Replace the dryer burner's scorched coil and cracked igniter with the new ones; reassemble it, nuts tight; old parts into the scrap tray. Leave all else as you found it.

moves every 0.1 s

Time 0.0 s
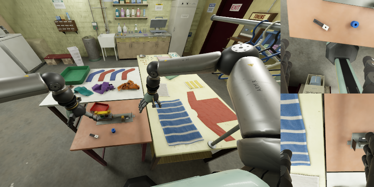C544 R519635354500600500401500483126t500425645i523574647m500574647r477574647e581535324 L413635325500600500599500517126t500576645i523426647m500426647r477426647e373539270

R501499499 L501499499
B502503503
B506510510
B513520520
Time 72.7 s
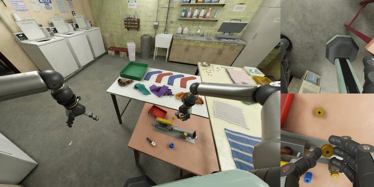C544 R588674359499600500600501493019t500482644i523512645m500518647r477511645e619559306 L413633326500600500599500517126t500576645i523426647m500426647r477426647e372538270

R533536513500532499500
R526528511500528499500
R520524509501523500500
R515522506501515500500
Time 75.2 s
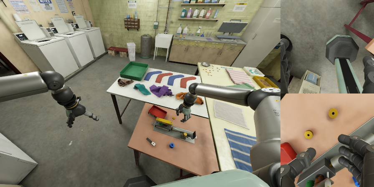C544 R586673361501600499552499415041t500470645i523528646m500529647r477528646e618565306 L413634325500600499599500517126t500576645i523426647m500426647r477426647e372538270

R456470487498532500500e490491510
R452476487498535500500
R451486486497536500500
R455494487497534500500
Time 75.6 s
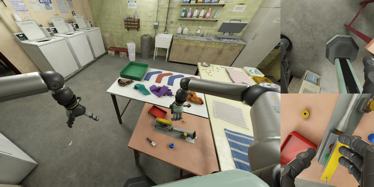C544 R566663356500600496505496400041t500470645i523528646m500529647r477528646e614563310 L413634325500600499599500517126t500576645i523426647m500426647r477426647e372538270

R462500489498531500500
R469503491499528500500e484504511
R481511494499517500500e485502510
R489519496e487505508
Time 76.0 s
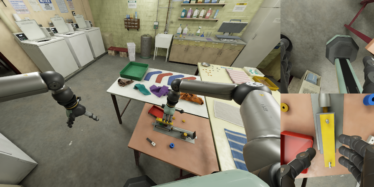C544 R553665353498600495468494405041t500470645i523528646m500529647r477528646e607565314 L413634325500600499599500517126t500576645i523426647m500426647r477426647e373538270

R495524497e490510505
R499523498e493511503
R501513499
R501504499
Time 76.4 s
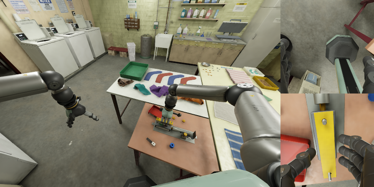C544 R551674352498600494468494406041t500470645i523528646m500529647r477528646e605568316 L413634325500600499599500517126t500576645i523426647m500426647r477426647e373538269

hold
hold
Rt500502500i500499500m500498500r500499501
Rt500505500i500495500m500495500r500496501
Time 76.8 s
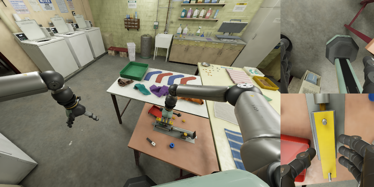C544 R551674352498600494468494406040t500471645i523528646m500528647r477528647e605568316 L413634325500600499599500517126t500576645i523426647m500426647r477426647e373538270

Rt500506500i500492500m500491500r500492500
Rt500505500i500496500m500495500r500495500
Rt500505500i500496500m500495500r500495500
Rt500505500i500496500m500496500r500496500
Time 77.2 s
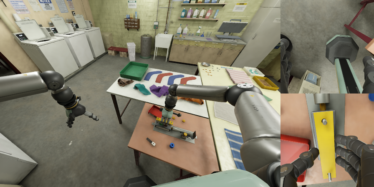C544 R551674352498600494468494406027t500477645i523522646m500521647r477521647e605568316 L413634325500600499599500517126t500576645i523426647m500426647r477426647e373538270

Rt500502500i500499500m500498500r500499500
Rt500505498i500498499m500497499r500498499
Rt500508497i500497499m500496498r500496498
hold
R500498499t500508497i500496499m500495498r500495499
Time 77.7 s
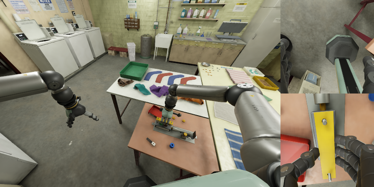C544 R551674352498600494468494406024t500478644i523520646m500520646r477520646e605568316 L413634325500600499599500517126t500576645i523426647m500426647r477426647e373538270

R500493499t500508498m500495499
R500487499
R500483499
R501482499
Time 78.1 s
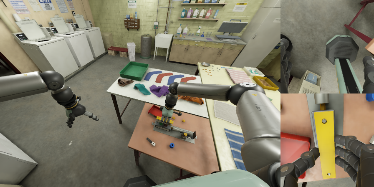C544 R551669352498600494468494406024t500478645i523520646m500520647r477520647e606566315 L413634325500600499599500517126t500576645i523426647m500426647r477426647e373538269

R500488499
hold
R500499499
hold
R501498499
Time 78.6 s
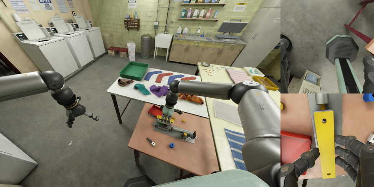C544 R551667352498600494468494406024t500478645i523520646m500520647r477520647e606565315 L413634325500600499599500517126t500576645i523426647m500426647r477426647e373538270

R507492501
R514486504
R521488508
R528495510
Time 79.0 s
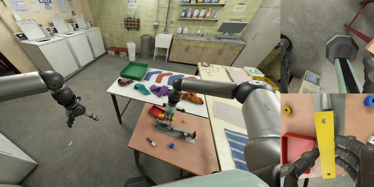C544 R557663354498600494468494406024t500478645i523520646m500520647r477520647e609563313 L413634325500600499599500517126t500576645i523426647m500426647r477426647e373538270

R537500514
R544503517
R545511518
R543521517e500506498
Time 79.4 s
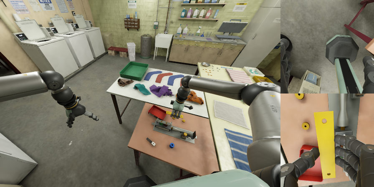C544 R574665362498600494468493406024t500478645i523520646m500520647r477520647e613563310 L413634325500600499599500517126t500576645i523426647m500426647r477426647e372538270

R537532515e493510503
R530540511
R523540508
R519536506
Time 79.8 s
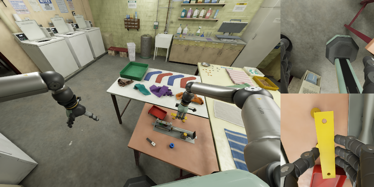C544 R588681368498600494468493406024t500478645i523520646m500520647r477520647e610570312 L413634325500600499599500517126t500576645i523426647m500426647r477426647e372538270

R513531505
R510529503
R505522501
R501514499
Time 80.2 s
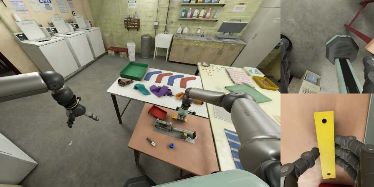C544 R592694370498600494468493406024t500478645i523520646m500520647r477520647e604578314 L413634325500600499599500517126t500576645i523426647m500426647r477426647e372538269

R499506498
hold
hold
R500500499t500506498i500497499m500496499r500497499
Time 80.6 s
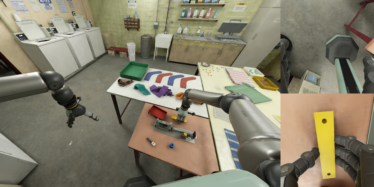C544 R592696370498600494468494406024t500478645i523520646m500520647r477520647e603579314 L413634325500600499599500517126t500576645i523426647m500426647r477426647e372538270

R500500499500499500500t500502500i500499500m500499500r500499500
R500499498500500500500t500499500i500501500m500501500r500501500
hold
Rt500499500i500501500m500501500r500501500
R500498499t500499500i500501500m500501500r500501500
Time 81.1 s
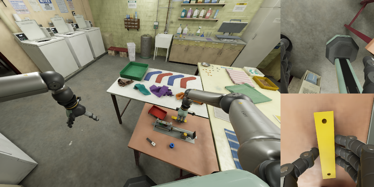C544 R592696370498600494468494406027t500477645i523521646m500521647r477521647e603579314 L413634325500600499599500517126t500576645i523426647m500426647r477426647e372538270

R498487499t500497500i500503500m500503500r500503500
R496475498t500495500i500504500m500504500r500504500
R488469496t500496500m500504500r500504500
R480469493t500498500
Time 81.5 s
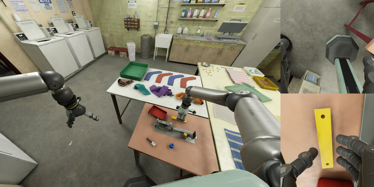C544 R590688369498600494468494406034t500473645i523525646m500525647r477524647e607574312 L413634325500600499599500517126t500576645i523426647m500426647r477426647e372538269

R472468492
R467467491
R463465491
R462465490
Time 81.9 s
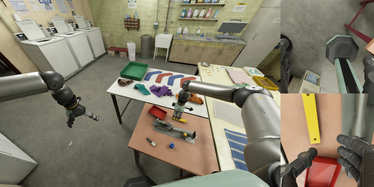C544 R577674366498600495468494406036t500473645i523525646m500526647r477526647e610567312 L413634325500600499599500517126t500576645i523426647m500426647r477426647e372538270

R458470489e490487509
R454476488e486490510
R451485487e481494512
R451493487e475494516
